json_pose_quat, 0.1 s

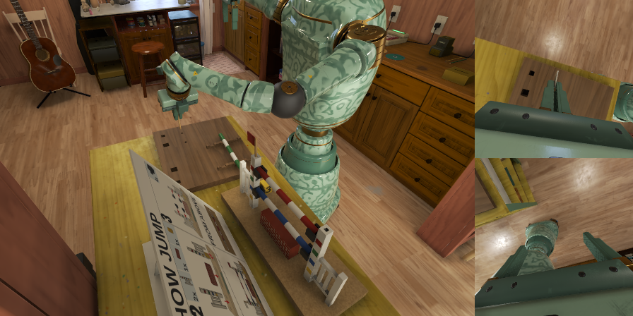R 337 -237 286, 0 0 -100, 0 -100 0, 110. L 624 84 99, 8 -44 -89, -98 -17 0, 4. Base. Camera 675 860 559, -24 -72 -65, -95 32 -1
{"right": {"position": [0.337, -0.237, 0.286], "rotation": [0.000, -1.000, 0.000, 0.001], "gripper": 0.110}, "left": {"position": [0.624, 0.084, 0.099], "rotation": [0.147, 0.746, -0.626, 0.176], "gripper": 0.004}, "base": [0.000, 0.000, 0.000]}

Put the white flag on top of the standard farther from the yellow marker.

{"right": {"rotation": [0.000, -1.000, 0.000, 0.000]}, "left": {"position": [0.630, 0.116, 0.135], "rotation": [0.138, 0.792, -0.563, 0.191], "gripper": 0.000}}
